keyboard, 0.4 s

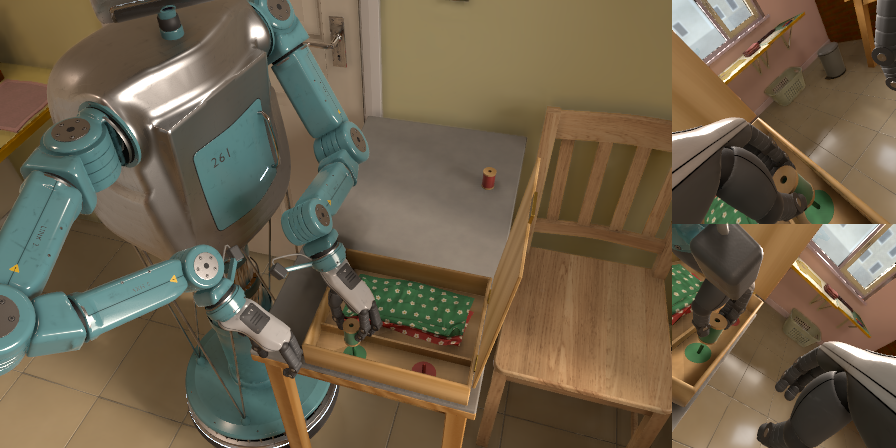R -165 851 530, 0 100 0, 86 0 -51, 40, tips 15 19 125, 21 74 125, 4 75 126. L -38 896 614, -7 99 -11, -83 0 56, 24, tips 15 -26 125, 21 -65 126, 4 -65 125. Base. Camera 993, -5 71 70, 100 7 0

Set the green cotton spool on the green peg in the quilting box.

R> x1 L> f9 w1 x15
